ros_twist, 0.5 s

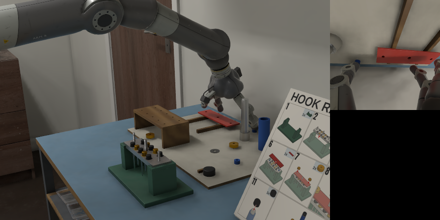R 916 -16 47, 42 13 -90, -5 99 12, 140, tips 0 -82 176, 30 124 157, 0 80 178, -30 124 157. Base. Camera -24 -1138 540, 49 82 -31, 85 -53 -5

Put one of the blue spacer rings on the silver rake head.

twist: {linear: {x: -0.062, y: 0.015, z: 0.000}, angular: {x: 0.00, y: 0.00, z: 0.00}}
gripper: {position: 0.140}
thumb: {thumb_x: 0.000, thumb_y: 0.000, thumb_z: 0.000}
index: {index_x: 0.000, index_y: 0.000, index_z: 0.000}
middle: {middle_x: 0.000, middle_y: 0.000, middle_z: 0.000}
ring: {ring_x: 0.000, ring_y: 0.000, ring_z: 0.000}
cmd_vel: {linear: {x: 0.000, y: 0.000}, angular: {z: 0.000}}
